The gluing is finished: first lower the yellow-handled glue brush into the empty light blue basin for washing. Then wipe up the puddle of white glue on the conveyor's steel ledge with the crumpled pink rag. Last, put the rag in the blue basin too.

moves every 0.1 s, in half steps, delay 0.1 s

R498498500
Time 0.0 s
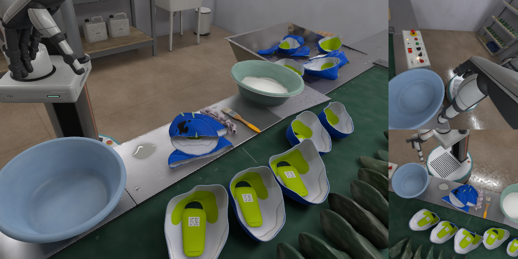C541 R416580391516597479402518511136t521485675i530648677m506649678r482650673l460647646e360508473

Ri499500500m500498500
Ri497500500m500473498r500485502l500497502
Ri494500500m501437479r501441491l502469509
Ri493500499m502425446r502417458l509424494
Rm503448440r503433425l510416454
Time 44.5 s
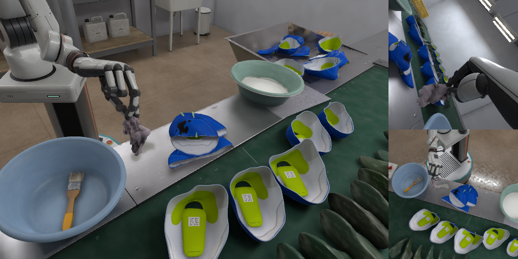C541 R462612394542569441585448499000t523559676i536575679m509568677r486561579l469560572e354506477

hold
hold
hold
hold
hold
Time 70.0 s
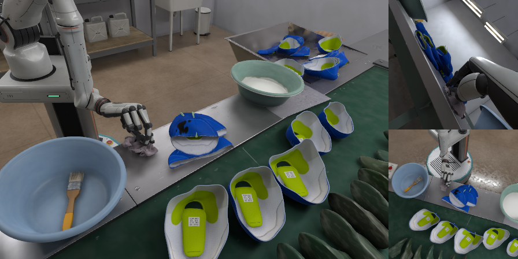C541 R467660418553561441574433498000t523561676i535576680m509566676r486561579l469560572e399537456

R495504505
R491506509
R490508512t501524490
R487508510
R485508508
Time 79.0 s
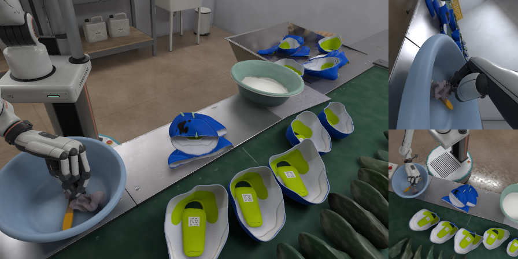C541 R429652356528583452596479519000t523560676i536575680m509565676r486561579l469560572e357523439

Rt499485501i498512500m502522502r500495507l501498506
Rt499479501i499521499m501530503r500497511l501497507
R498498502t498475502i499521498m500523503l501498505
Rt499487500i499512498m499511500r500500506l500499502
Rm500504500l500500502
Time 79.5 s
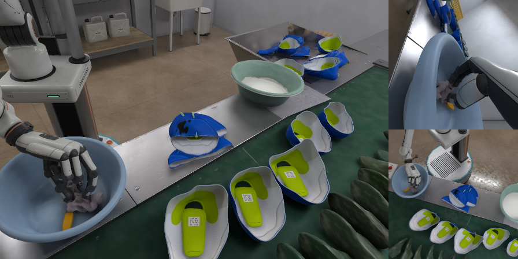C541 R429653356528583452596480519036t521537677i534596678m509595678r486557591l469557580e357524438

Ri500501500r500500502l500500502
Rl501500502
Rl501500502
hold
Rl500499502
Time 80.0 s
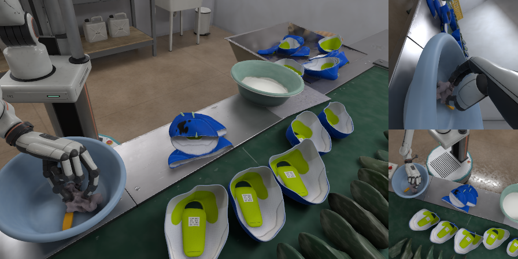C541 R429653356528583452596480519041t521535676i534598678m509597678r486557594l470556583e357524438

hold
hold
Rl501500500
hold
hold
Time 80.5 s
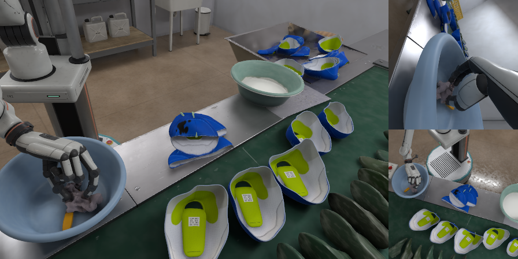C541 R429653356528583452596480519041t521535676i534598678m509597678r486557594l470555584e357524438

R498496502
hold
hold
R498498502
hold
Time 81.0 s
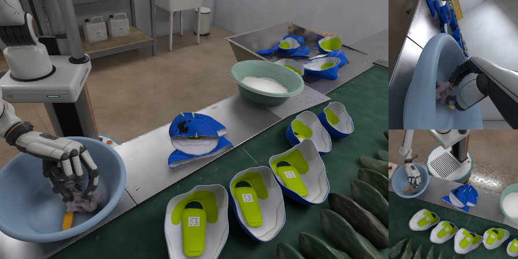C541 R429653356528583452596480519041t521535676i534598678m509597678r486557594l470556584e357524438

R498490502
R498478502t500498500i500502500m500503500
R498456502498500498500t500492500i500508500m500508500
R498436502t500487500i500513500m500513500
R496422503496502499500t500488500i500511500m500511500
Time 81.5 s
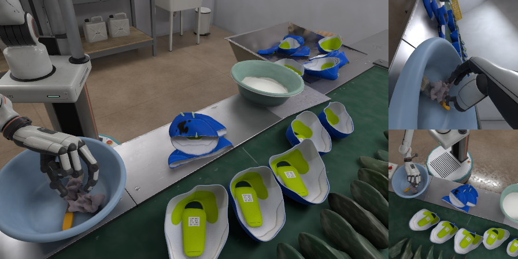C541 R429644356528583451596479520057t521528676i534606678m509606678r486557594l470556584e355519443

R494412503492502499500
R491406505487502496500i500502500
R485410508485504494500
R483418511481504493500
R483428511481504493500
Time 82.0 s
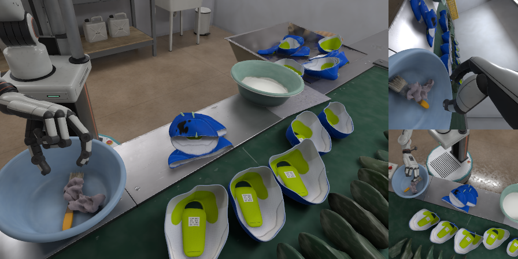C541 R426620357530574440595477519070t521520676i534612678m509612678r486557594l470555584e349510460

R485448508485504494500
R491468505489502496500
R494484503
hold
hold
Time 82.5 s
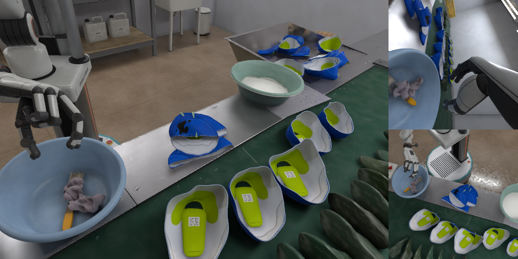C541 R424611357531568434595476520070t521520676i534612678m509612678r486557594l470556584e347507467

hold
hold
hold
hold
hold
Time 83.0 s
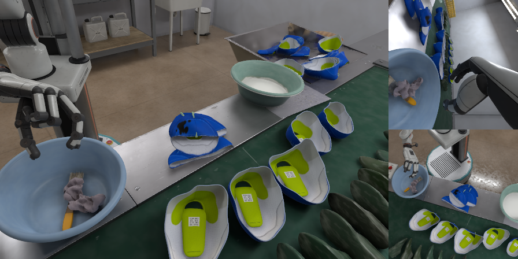C541 R424612357531568434595476520070t521520676i534612678m509612678r486557594l470556584e347507467

hold
hold
hold
hold
hold
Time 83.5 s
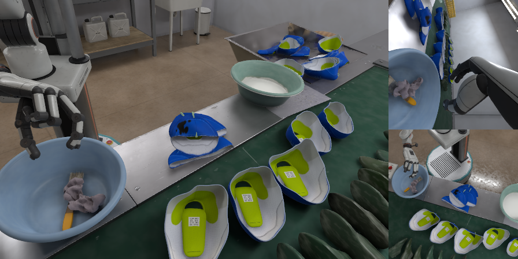C541 R424612357531568434595476520070t521520676i534612678m509612678r486557594l470556584e347507467

hold
hold
hold
hold
hold
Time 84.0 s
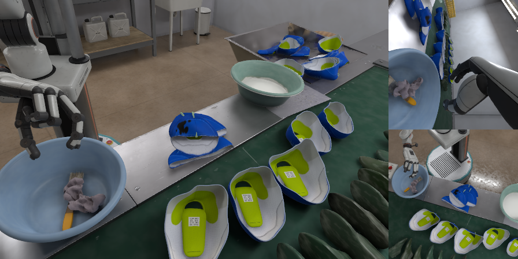C541 R424612357531568434595476520070t521520676i534612678m509612678r486557594l470555584e347507467

done
